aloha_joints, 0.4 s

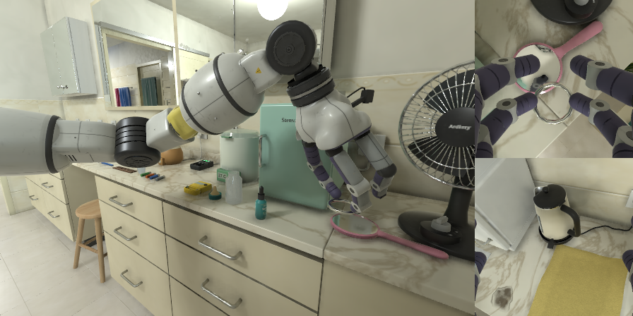R joints 82 122 -25 139 -78 79 -37, 385 -661 396, 81 -22 -55, -35 -92 -15, 202, tips 29 -117 235, 29 116 235, -29 116 235, -29 -116 235. L joints 82 18 -52 66 -133 93 -56, 1033 240 111, 51 1 -86, -1 -100 -2, 39, tips 29 33 233, 29 -31 233, -29 -36 234, -29 36 234. Torso joints 446. Camera 691 -161 293, 17 96 -22, 98 -17 -1
[1.429, 0.309, -0.914, 1.159, -2.330, 1.629, -0.982, 0.19, 0.029, 0.033, 0.233, 0.029, -0.031, 0.233, -0.029, -0.036, 0.234, -0.029, 0.036, 0.234, 1.437, 2.123, -0.434, 2.432, -1.368, 1.373, -0.637, 1.00, 0.029, -0.117, 0.235, 0.029, 0.116, 0.235, -0.029, 0.116, 0.235, -0.029, -0.116, 0.235, 0.446]

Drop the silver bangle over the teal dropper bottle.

[1.371, 0.480, -0.829, 1.405, -2.160, 1.735, -1.133, 0.19, 0.029, 0.034, 0.233, 0.029, -0.031, 0.233, -0.029, -0.032, 0.233, -0.029, 0.031, 0.233, 1.428, 2.122, -0.426, 2.433, -1.371, 1.379, -0.631, 1.00, 0.029, -0.117, 0.235, 0.029, 0.116, 0.235, -0.029, 0.116, 0.235, -0.029, -0.116, 0.235, 0.446]
